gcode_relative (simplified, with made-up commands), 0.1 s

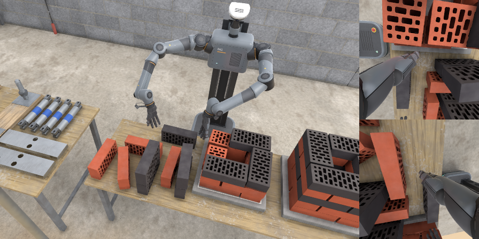R 624 -370 217, 56 68 -47, -44 -23 -87, 28, tips 58 103 74, 33 143 96, 6 153 101, -22 144 97. L 618 -112 224, 61 -66 -44, 26 -35 90, 28, tips 58 -103 74, 33 -143 97, 6 -153 101, -22 -144 97. Base. Camera 1698 -11 1455, -68 -13 -72, -24 97 5

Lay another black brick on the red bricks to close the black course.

T2 G91 G1 X0.3 Y-0.5 Z-0.7 A0.0 B0.0 C0.0 S28.5
